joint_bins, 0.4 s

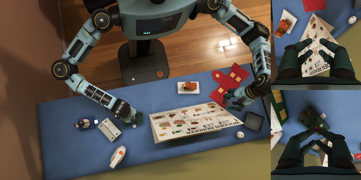R joints 60 56 -71 108 71 -73 -85, 490 -191 823, 19 19 -96, -71 71 0, 6, tips 18 -9 131, 19 13 132, -19 6 131, -19 -6 131. L joints 56 54 -35 98 -101 103 64, 515 284 971, 16 -22 -96, 86 51 3, 17, tips 18 17 131, 19 -16 131, -19 -17 131, -19 16 131. Torso joints 640. Base. Camera 529 -186 1869, -18 4 -98, 19 98 0

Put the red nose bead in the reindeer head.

138 111 130 145 130 108 143 0 128 128 128 128 128 128 128 128 128 128 128 128 128 128 128 128 128 128 128 38 128 128 128 128 128 128 128 128 128 128 128 128 128 128 128 128
